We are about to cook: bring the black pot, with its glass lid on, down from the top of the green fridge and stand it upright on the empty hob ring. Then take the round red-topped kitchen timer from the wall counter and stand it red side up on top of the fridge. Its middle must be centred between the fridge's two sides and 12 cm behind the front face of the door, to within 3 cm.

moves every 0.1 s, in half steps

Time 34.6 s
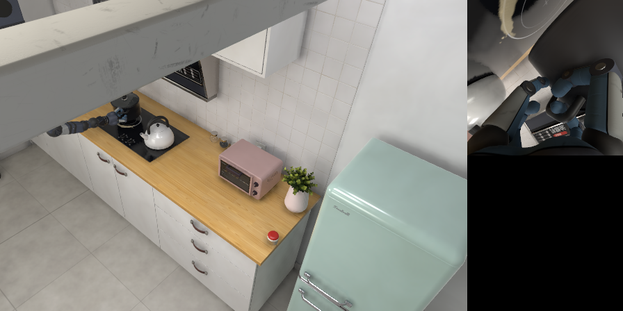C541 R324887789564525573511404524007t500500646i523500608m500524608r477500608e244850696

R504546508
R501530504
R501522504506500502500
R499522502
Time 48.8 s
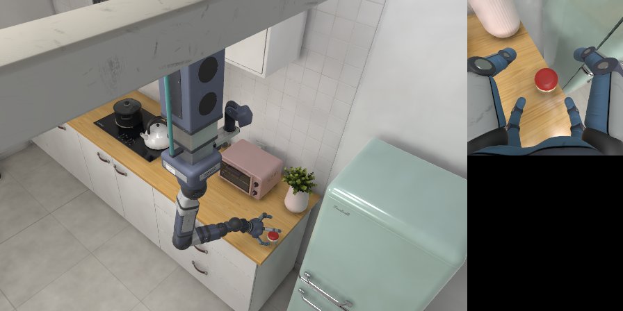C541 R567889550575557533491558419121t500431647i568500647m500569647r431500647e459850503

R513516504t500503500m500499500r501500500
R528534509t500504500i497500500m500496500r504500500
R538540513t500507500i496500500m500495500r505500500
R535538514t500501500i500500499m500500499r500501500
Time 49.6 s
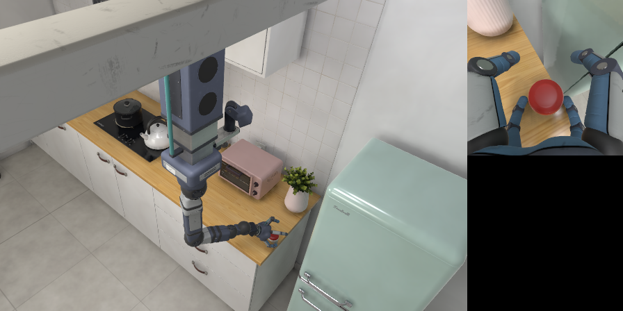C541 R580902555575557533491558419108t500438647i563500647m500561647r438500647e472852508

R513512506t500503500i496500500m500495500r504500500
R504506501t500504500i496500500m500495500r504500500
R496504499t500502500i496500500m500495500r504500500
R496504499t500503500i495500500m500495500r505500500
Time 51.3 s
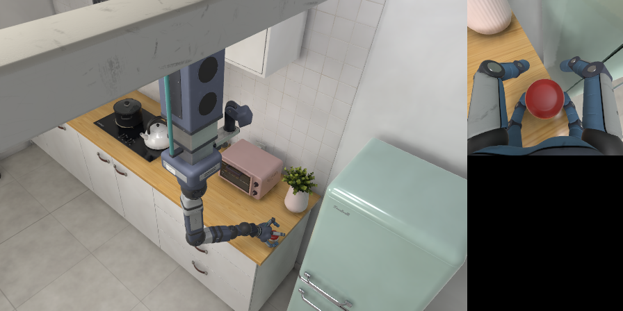C541 R580904555575557533491558419077t500456646i543500647m502549647r450498647e474852509

Rt500509498i485500496m498482496r517502496
Rt500510498i485500496m498480496r520502496
Rt500497501i508500502m496497500r505504500
Rt500494502m496498501r505504501
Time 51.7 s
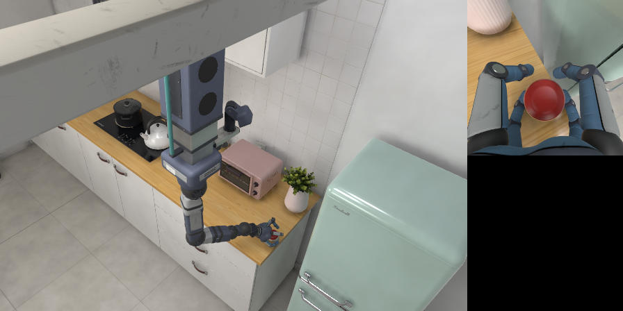C541 R580904555575557533491558419064t500464645i530500644m506543646r455494646e474852509

Rm495498501r505505501
Rm494495500r507506500
Rm493493499r508506499
R498496499m493492499r509507499
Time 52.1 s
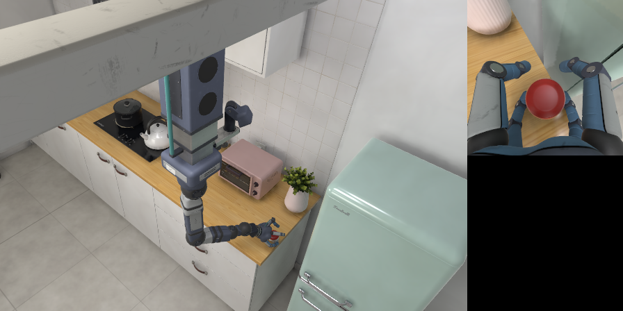C541 R580904555575557533491558419074t500458647i542500647m504547648r453496647e474852509

R496480499m492491498r510508499
R494464498m492489498r511508498
R492452497m491488498r512508498
R492448497m491487497r513508497
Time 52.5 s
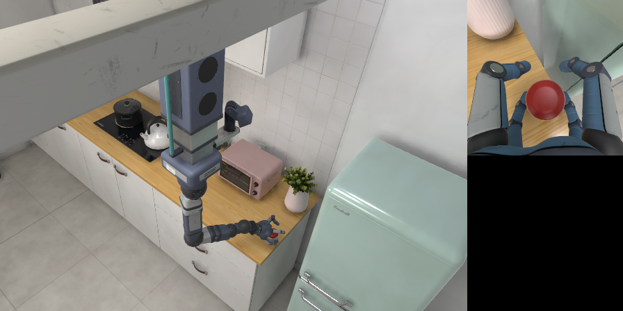C541 R579898555575557533491558419075t500458647i542500647m502548648r452498648e471852508

R493452496m491486497r514509497
R497460497m491485497r515509497
R498478499m490484496r516510496
Rm490483496r517510496
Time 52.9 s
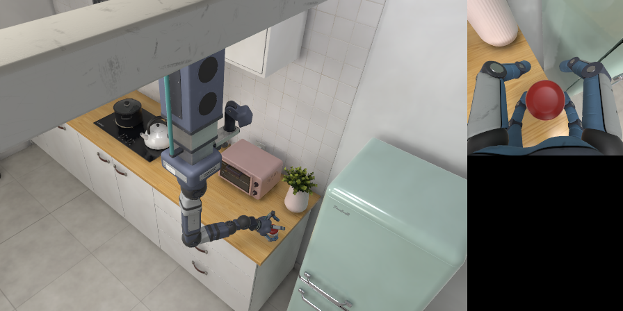C541 R578890554575557533491558419074t500458647i542500647m502548647r453498647e469852507

Rm489482496r518510496
Rm489481496r518511496
R500494500m488480495r519511495
R500468500m488479495r520512495
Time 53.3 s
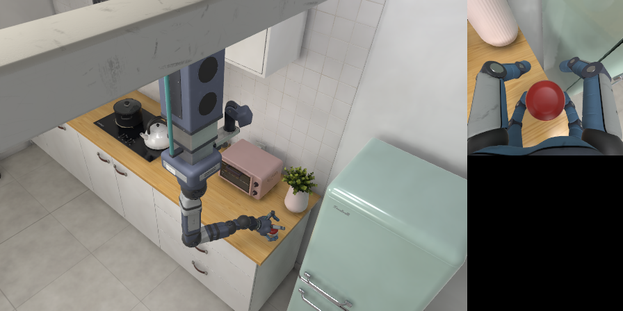C541 R578889554575557533491558419074t500458647i542500647m502548647r453498647e469852507

R502436501501502498500m488478494r521512494
R504404501m487477494r522513494
R506382502501500496500m487476494
R509370505m486475493r523514493
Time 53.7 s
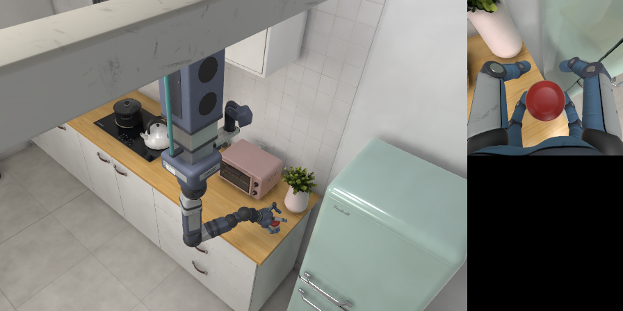C541 R578873554576556533491558419074t500458647i542500647m502547647r453497647e471852508

R511374506501500496500m486474493r524514493
R511404506
R508440503m485473492r525515492
R507456504m485472492
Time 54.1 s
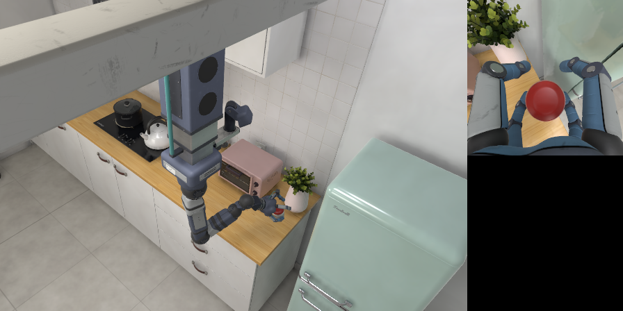C541 R580850555577554533493559420074t500458647i542500647m503547647r454497647e480852512

R508458503m484471491r526516492
R506460500m484470491r527516492
R506460500501502498500r527517491
R511434506m483469490r528517491
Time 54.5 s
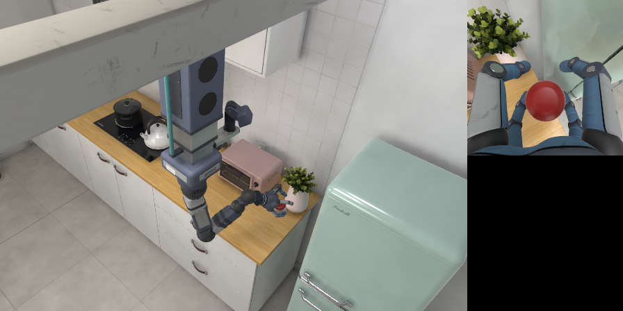C541 R581841556577554533493560420073t500458647i542500647m503547647r454497647e487851515

R516400508m483468490r529518491
R533382515m482468489r529518490
R547382522m482467489r530519490
R566386528m481467488r531519489
